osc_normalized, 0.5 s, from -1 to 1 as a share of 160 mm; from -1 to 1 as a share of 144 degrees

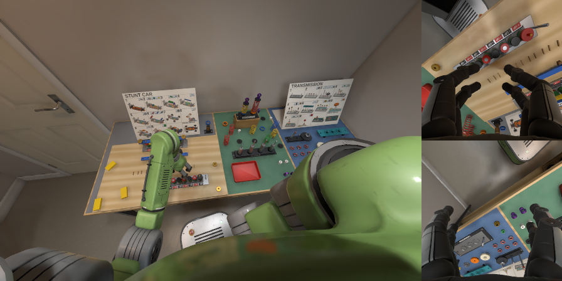R 111 -565 178, 0 0 -100, 68 73 0, 126, tips 18 -74 147, 18 74 147, -18 74 147, -18 -74 147. L 382 48 144, 0 -1 -100, 69 72 -1, 40, tips 19 28 147, 18 -28 147, -18 -28 147, -18 28 147. Base. Camera 98 -22 791, 52 -16 -84, -29 -96 0

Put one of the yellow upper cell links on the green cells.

[0.000, 0.000, 0.000, 0.000, 0.000, 0.000, -1.00, 0.000, 0.000, 0.000, 0.000, 0.000, 0.000, 0.000, 0.000, 0.000, 0.000, 0.000, 0.000, 0.167, 0.808, -0.004, -0.001, -0.001, 0.094, 0.36, 0.000, 0.000, 0.000, 0.000, 0.000, 0.000, 0.000, 0.000, 0.000, 0.000, 0.000, 0.000, 0.000, 0.000, 0.000]
